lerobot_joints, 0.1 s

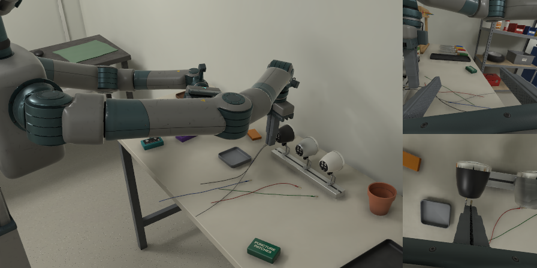R joints 79 28 -80 57 85 -87 34, 764 -257 108, -4 11 -99, -11 -99 -11, 2. L joints 62 14 -67 60 -40 69 -71, 638 -127 200, -34 -93 -14, -91 29 30, 128. Torso joints 741. Camera -169 -1181 912, 50 71 -50, 79 -61 -7
{"right_j1.pos": 78.6, "right_j2.pos": 28.3, "right_j3.pos": -79.8, "right_j4.pos": 57.0, "right_j5.pos": 85.4, "right_j6.pos": -87.2, "right_j7.pos": 33.7, "right_grip.pos": 2, "left_j1.pos": 61.6, "left_j2.pos": 13.8, "left_j3.pos": -66.9, "left_j4.pos": 59.9, "left_j5.pos": -39.8, "left_j6.pos": 69.3, "left_j7.pos": -70.7, "left_grip.pos": 100, "t1.pos": 740.6}

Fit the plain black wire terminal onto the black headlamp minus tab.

{"right_j1.pos": 78.8, "right_j2.pos": 27.4, "right_j3.pos": -79.7, "right_j4.pos": 55.1, "right_j5.pos": 85.4, "right_j6.pos": -87.2, "right_j7.pos": 32.6, "right_grip.pos": 0, "left_j1.pos": 61.7, "left_j2.pos": 13.8, "left_j3.pos": -66.9, "left_j4.pos": 59.8, "left_j5.pos": -39.8, "left_j6.pos": 69.4, "left_j7.pos": -70.7, "left_grip.pos": 100, "t1.pos": 740.6}
